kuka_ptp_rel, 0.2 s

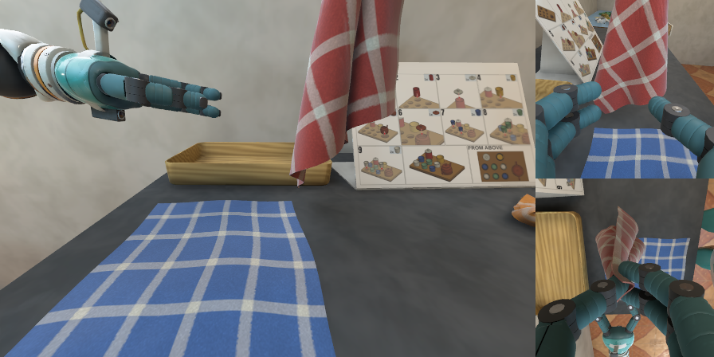R joints 142 56 -67 91 124 -114 -105, 410 -91 1201, 1 -2 -100, -100 -3 -1, 0, tips 0 -4 145, 12 3 148, -12 2 146. L joints 48 68 -25 115 -41 47 -157, 437 82 976, 0 -98 -18, -100 -1 3, 40, tips 0 29 145, 12 -28 146, -12 -28 147. Torso joints 410. Base. Head 0 23. Camera 192 0 975, 92 0 -39, 0 -100 0

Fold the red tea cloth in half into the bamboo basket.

R: PTP_REL {A1 1.86, A2 -0.81, A3 -2.26, A4 -0.33, A5 -0.42, A6 -0.50, A7 -1.87}
L: GRIP(40.7)
